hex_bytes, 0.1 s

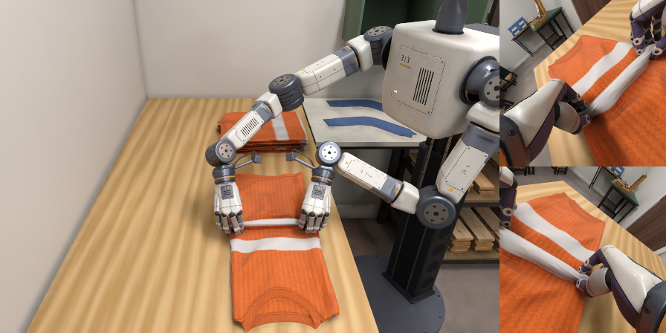R -27 751 877, 13 99 -2, 11 -4 -99, 2, tips 16 33 124, 22 50 125, 9 52 125, -13 48 122, -27 49 109. L 164 750 884, -14 99 1, 23 3 97, 4, tips 16 -28 124, 21 -47 125, 3 -46 125, -12 -47 122, -28 -49 109. Base. Camera 1570, 0 52 85, 100 -1 0

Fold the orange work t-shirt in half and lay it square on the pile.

800800800800800800FFF80080080080080080080080080080080080080080080080A80A802800800800FFF800800800800800800800800800800800800800800800800800800
